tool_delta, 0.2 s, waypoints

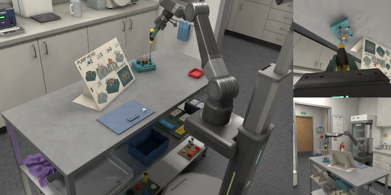R 78 654 1791, -53 85 -7, 12 -1 -99, 33. Base. Camera 901, 3 54 84, 100 -6 0

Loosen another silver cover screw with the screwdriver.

R491501487500501499468 B500500500
